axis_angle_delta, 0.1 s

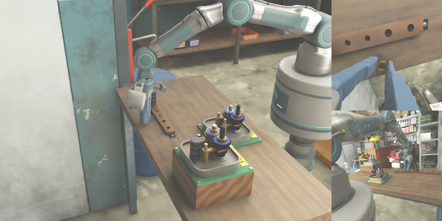R 775 118 823, 5 15 -99, 28 95 16, 24. Base. Camera 846 1301 1567, -11 -85 -51, -99 13 0

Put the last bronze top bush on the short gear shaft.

position: -0.5 0.0 5.3; rotation: 0.24 -0.03 -0.97 0.8; gripper: 1.4
base: 0.0 0.0 0.0
